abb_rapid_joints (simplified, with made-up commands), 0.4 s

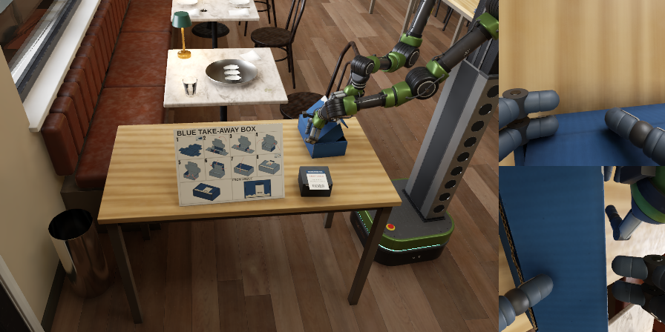R joints -30 10 95 1 -106 30, 551 -3 168, 63 -1 -78, 78 -1 63, 46, tips 0 -32 130, 12 32 131, -12 31 130. L joints -7 31 46 48 -67 63, 692 57 78, 35 -10 -93, -19 -98 4, 36, tips 0 27 130, 12 -26 131, -12 -26 131. Torso joints 759. Base. Camera 1271 1470 1173, -17 -74 -65, -98 20 3
T_ROB_R: MoveAbsJ [-29.6,9.7,94.8,0.7,-105.5,30.4], v10, fine, tool0;
T_ROB_R: g_MoveTo 46.4;
T_ROB_R: Set_thumb [0.0,-32.1,129.6];
T_ROB_R: Set_index [11.5,31.5,130.7];
T_ROB_R: Set_middle [-11.5,31.3,130.5];
T_ROB_L: MoveAbsJ [-7.5,30.7,46.3,48.1,-67.0,63.1], v10, fine, tool0;
T_ROB_L: g_MoveTo 36.1;
T_ROB_L: Set_thumb [0.0,27.2,129.7];
T_ROB_L: Set_index [11.5,-26.1,130.7];
T_ROB_L: Set_middle [-11.5,-25.8,130.5];
Set_torso [758.5];
Set_base [0.0,0.0,0.0];

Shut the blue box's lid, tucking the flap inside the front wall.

T_ROB_R: MoveAbsJ [-27.2,14.4,83.7,3.4,-104.3,28.6], v150, fine, tool0;
T_ROB_R: g_MoveTo 48.5;
T_ROB_R: Set_thumb [0.0,-34.1,129.6];
T_ROB_R: Set_index [11.5,31.6,130.6];
T_ROB_R: Set_middle [-11.5,31.4,130.4];
T_ROB_L: MoveAbsJ [-7.4,30.7,46.2,48.3,-67.0,63.1], v10, fine, tool0;
T_ROB_L: g_MoveTo 35.8;
T_ROB_L: Set_thumb [0.0,27.3,129.7];
T_ROB_L: Set_index [11.5,-26.0,130.6];
T_ROB_L: Set_middle [-11.5,-26.3,130.4];
Set_base [0.0,0.2,0.0];
